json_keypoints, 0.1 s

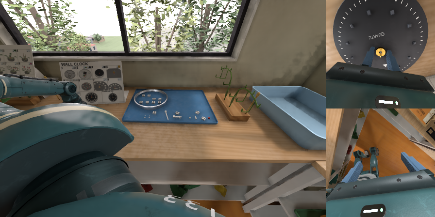R 349 -312 404, 0 0 -100, 0 -100 0, 110. L 99 679 46, 0 1 -100, -23 97 1, 34. Base. Head 45 38. Camera 90 61 489, 56 56 -62, 71 -71 0
{"right": {"points": [349.4, -312.5, 523.7, 349.4, -247.3, 403.8, 349.4, -377.3, 403.6]}, "left": {"points": [98.7, 678.2, 165.9, 92.4, 705.2, 46.1, 104.7, 652.5, 45.8]}, "base": [0.0, 0.0, 0.000], "head": [0.786, 0.664]}

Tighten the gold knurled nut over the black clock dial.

{"right": {"points": [349.4, -312.4, 523.6, 349.4, -247.2, 403.6, 349.4, -377.2, 403.5]}, "left": {"points": [98.8, 678.2, 165.9, 93.2, 693.9, 46.0, 104.0, 663.7, 45.8]}, "base": [-0.1, 0.0, 0.000]}
